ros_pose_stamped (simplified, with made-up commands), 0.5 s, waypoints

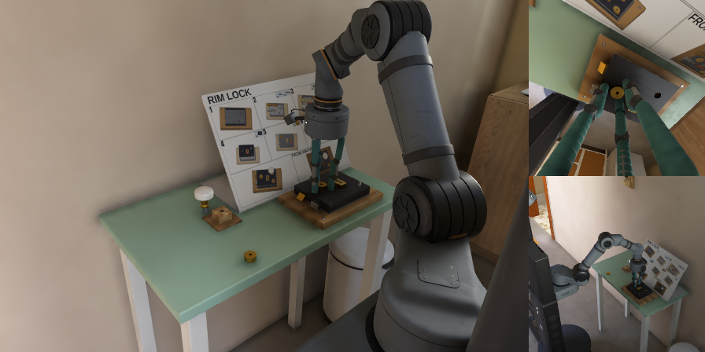R 508 -276 64, 0 0 -100, 93 -36 0, 34. Base. Camera -94 402 558, 68 -56 -47, -63 -78 1
pose: {position: {x: 0.5083, y: -0.2764, z: 0.0644}, orientation: {x: 0.825, y: 0.566, z: -0.001, w: 0.001}}
gripper: {position: 0.0338}
base: {forward: 0.0000, left: 0.0000, turn_left: 0.000}

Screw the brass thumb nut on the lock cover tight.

pose: {position: {x: 0.5083, y: -0.2767, z: 0.0645}, orientation: {x: 0.414, y: 0.910, z: 0.001, w: 0.002}}
